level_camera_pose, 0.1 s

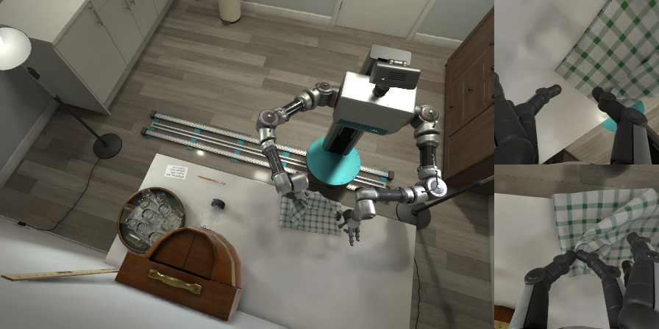R 195 1378 415, 0 100 0, 99 0 -14, 0, tips 0 -10 146, 23 78 145, 0 6 148, -23 78 145. L 449 1427 281, -16 98 -8, -46 -1 89, 45, tips 0 32 145, 23 -103 129, 0 -30 147, -23 -99 132. Base. Camera 2272, -3 92 40, 100 3 0
R549845354500600500599500486000t500500500i500500500m500500500r500500500 L612857320484598492454499589045t500500500i500500500m500500500r500500500 B500500500

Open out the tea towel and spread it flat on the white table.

Rt500528483i500501500m500457468 L610860320485598491450500587045r500496496
